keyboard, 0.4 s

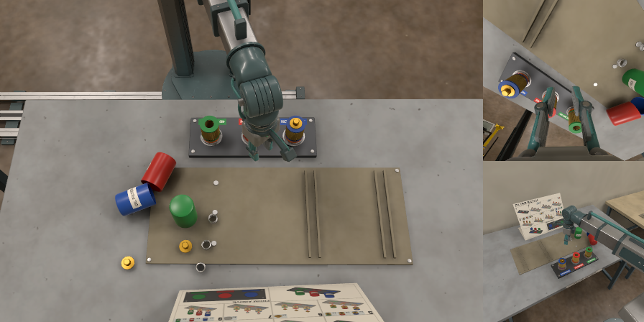R 26 1029 507, 1 100 -1, -77 1 -64, 30. Base. Camera 1167, -2 91 42, 100 2 0

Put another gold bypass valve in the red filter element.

> a64 f8 s69
